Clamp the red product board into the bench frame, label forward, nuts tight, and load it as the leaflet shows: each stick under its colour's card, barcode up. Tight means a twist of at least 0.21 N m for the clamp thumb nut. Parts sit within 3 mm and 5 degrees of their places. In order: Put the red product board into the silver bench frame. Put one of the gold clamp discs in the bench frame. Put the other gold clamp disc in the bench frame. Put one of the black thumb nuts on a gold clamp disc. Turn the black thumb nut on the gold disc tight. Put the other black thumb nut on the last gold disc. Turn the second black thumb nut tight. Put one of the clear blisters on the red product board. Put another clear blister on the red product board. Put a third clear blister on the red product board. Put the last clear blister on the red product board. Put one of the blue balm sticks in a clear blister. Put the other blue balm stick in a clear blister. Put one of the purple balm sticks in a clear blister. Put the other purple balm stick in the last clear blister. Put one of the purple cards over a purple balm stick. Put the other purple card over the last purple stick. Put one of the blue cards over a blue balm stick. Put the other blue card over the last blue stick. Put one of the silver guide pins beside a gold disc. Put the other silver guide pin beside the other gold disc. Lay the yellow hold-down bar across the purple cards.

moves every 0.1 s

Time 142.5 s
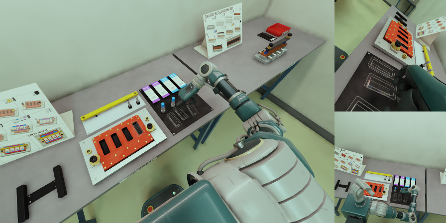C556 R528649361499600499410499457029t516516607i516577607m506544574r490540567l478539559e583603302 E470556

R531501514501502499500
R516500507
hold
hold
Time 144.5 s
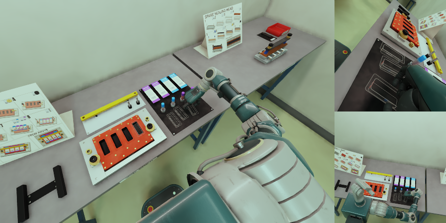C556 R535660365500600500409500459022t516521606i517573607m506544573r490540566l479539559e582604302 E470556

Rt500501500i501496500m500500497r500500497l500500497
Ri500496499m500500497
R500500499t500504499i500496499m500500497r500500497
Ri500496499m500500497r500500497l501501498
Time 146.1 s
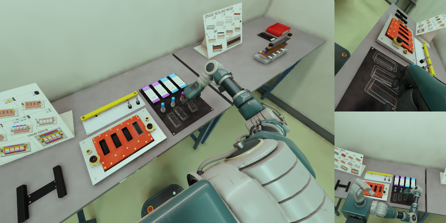C556 R530648363500600500409500458021t516522606i517571607m506545565r490542558l479541553e584602302 E470556

R457479477500498500500
R454487476499497500500
R453492476499497501500
R453495475500497501500
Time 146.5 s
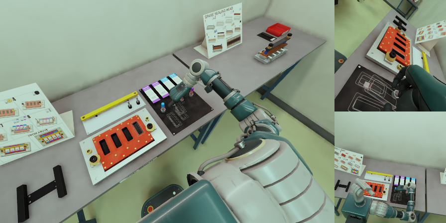C556 R512641353500600500411500454021t516522606i517571607m506545565r490542558l479541553e579605304 E470556

R453497474500497501500
R453498474500497501500
R452499475500497500500
R452500475500497500500
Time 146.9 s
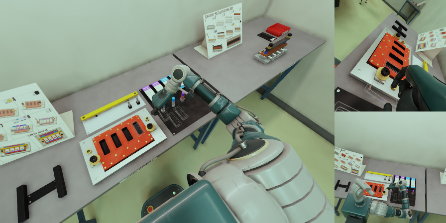C556 R491641342500600500413500450021t516522606i517571607m506545565r490542558l479541553e569611306 E470556

R453501475500498501500e468515502
R453502475500498501500
R453503474500497501500
R453505474500497501500
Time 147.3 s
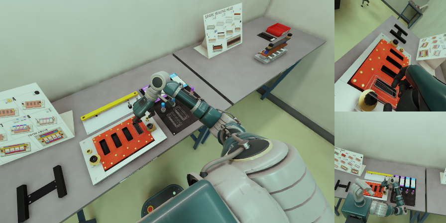C556 R470642332500600499416499447021t516522606i517571608m506545565r490542558l479541553e555617307 E470556

R454507475500497500500
R456509476500497500500
R465513481
R476516487501499501500
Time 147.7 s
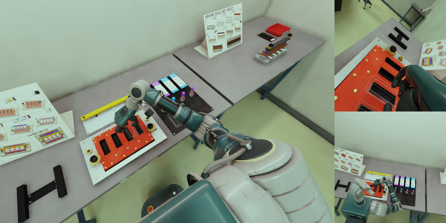C556 R452646322500600499418499443021t516522607i517571608m506545565r490542558l479541553e541620306 E470556

R489511493
R497503496
hold
hold
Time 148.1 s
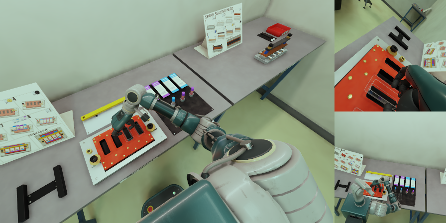C556 R449649321499600500418499443021t516522607i517571608m506545565r490542558l479541553e539621305 E470556

R500505500500499500500
R500511500
R500512500
R500511499
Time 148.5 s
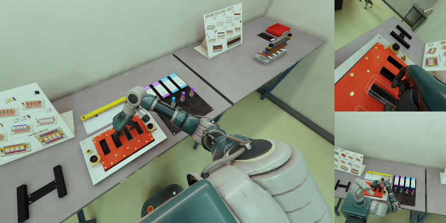C556 R450653321499600499418499442021t516522606i517571608m506545565r490542558l479541553e539622304 E470556

R500512498
R500514497i501496499
R501510497t501500500i500498500
Rt501499501i500499500
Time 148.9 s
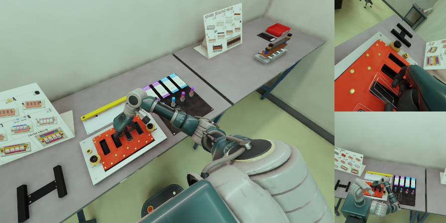C556 R449656322499600500418499442021t515523605i517572607m506545565r490542558l479541553e539622304 E470556

Rt501498501i500501500
Rt501497501
R500504497t500497501i500502500
R500500498t499496501i500503500
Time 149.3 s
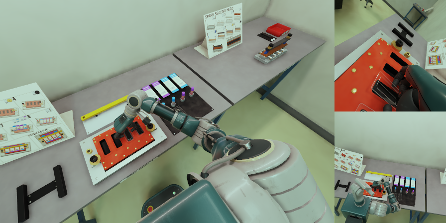C556 R449658321499600499418499442024t516520606i517573607m506545565r490542558l479541553e539623303 E470556

Ri499504500m500500502r500500502l500499501
hold
Rt499499500
hold
